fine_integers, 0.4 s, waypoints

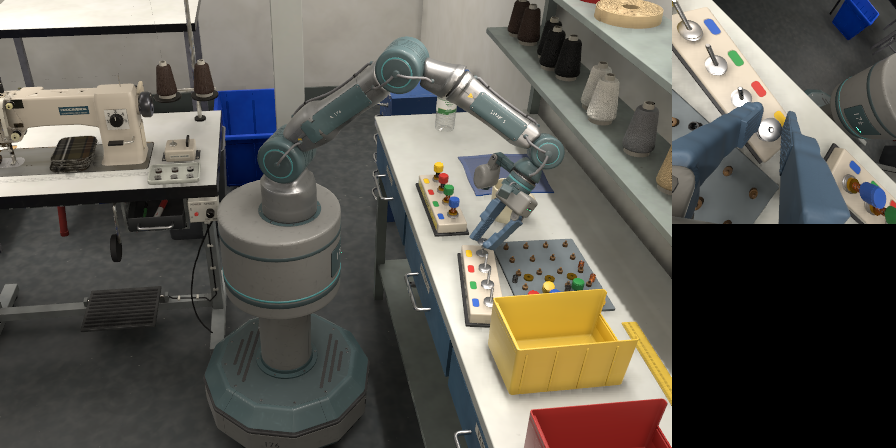R 524 -212 82, -53 -28 -80, -63 76 15, 27. Camera 357 -1580 1025, -10 82 -56, 99 12 0
52425,-21156,8213,9067,-23392,933,2712

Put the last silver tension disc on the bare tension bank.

52453,-21200,5896,9173,-23334,957,3688
